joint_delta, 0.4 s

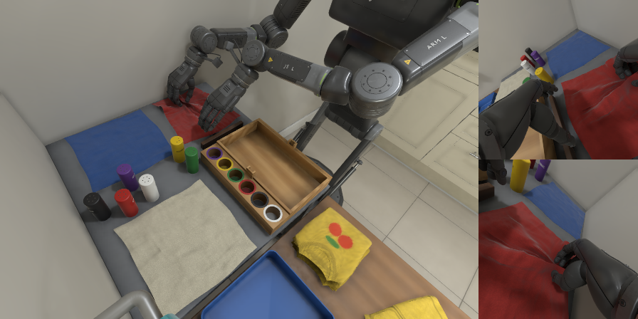R joints 5 22 7 93 25 -63 -6, 458 -372 14, 0 0 -100, 100 0 0, 16, tips 16 36 122, 21 68 125, 4 67 125, -13 65 122, -28 67 109. L joints 57 -9 -89 70 20 -73 90, 453 -184 75, 0 -14 -99, -100 0 0, 96, tips 15 13 123, 21 -106 124, 4 -106 125, -12 -107 122, -28 -104 102. Torso joints 397. Base. Camera 817 289 608, -45 -43 -78, -76 64 8

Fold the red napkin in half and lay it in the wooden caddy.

R499499499496500499499484t503524490i499483495m500491497r500498500l500498500 Lt500500500i500500500m501500500r499499500l500500500 B500500500
